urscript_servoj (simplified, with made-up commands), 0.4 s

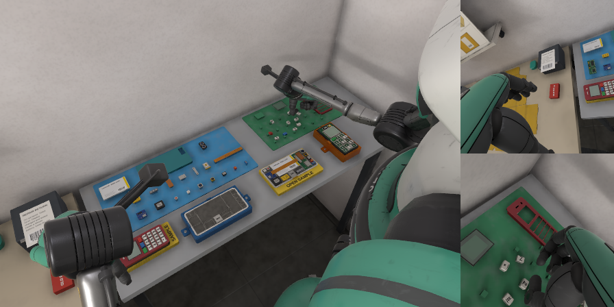R joints 15 26 1 77 -12 -97 96, 417 -503 38, -1 0 -100, -28 -96 0, 6, tips 17 32 106, 18 63 108, 6 43 74, -10 40 66, -21 39 59. L joints 19 52 0 134 49 -99 34, 415 274 340, 0 0 -100, -100 0 0, 96, tips 15 12 123, 21 -106 124, 4 -106 125, -12 -107 122, -28 -104 102. Torso joints 343. Base. Camera 116 328 812, 39 -53 -75, -83 -56 -3
right: servoj([0.2608, 0.4456, 0.0246, 1.3415, -0.2140, -1.6938, 1.6783])
right: rq_move(239)
right: set_thumb([0.017, 0.032, 0.106])
right: set_index([0.018, 0.063, 0.108])
right: set_middle([0.006, 0.043, 0.074])
right: set_ring([-0.010, 0.040, 0.066])
right: set_little([-0.021, 0.039, 0.059])
left: servoj([0.3335, 0.9125, -0.0010, 2.3388, 0.8489, -1.7224, 0.5899])
left: rq_move(0)
left: set_thumb([0.015, 0.012, 0.123])
left: set_index([0.021, -0.106, 0.124])
left: set_middle([0.004, -0.106, 0.125])
left: set_ring([-0.012, -0.107, 0.122])
left: set_little([-0.028, -0.104, 0.102])
set_torso([0.343])
set_base([0.000, 0.000, 0.0000])

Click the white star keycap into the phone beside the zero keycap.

right: servoj([0.3617, 0.4313, -0.0144, 1.1834, -0.2317, -1.6025, 1.6750])
right: rq_move(238)
right: set_thumb([0.018, 0.032, 0.106])
right: set_index([0.018, 0.062, 0.108])
right: set_middle([0.006, 0.044, 0.074])
right: set_little([-0.022, 0.039, 0.059])
left: servoj([0.3332, 0.9125, 0.0006, 2.3393, 0.8503, -1.7233, 0.5899])
set_base([0.000, 0.000, 0.0003])
